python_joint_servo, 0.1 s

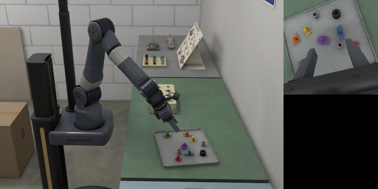R joints 37 25 98 38 39 111, 495 -219 152, 54 8 -84, 11 -99 -3, 56. Torso joints 526. Base. Camera 399 -1549 930, -4 90 -43, 100 4 0
arm.servo_j([0.647, 0.434, 1.704, 0.666, 0.686, 1.938])
arm.gripper.move(0.056)
torso.move(0.526)
base.move(0.000, 0.000, 0.000)

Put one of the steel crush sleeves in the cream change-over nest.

arm.servo_j([0.647, 0.515, 1.744, 0.731, 0.576, 1.856])
arm.gripper.move(0.032)
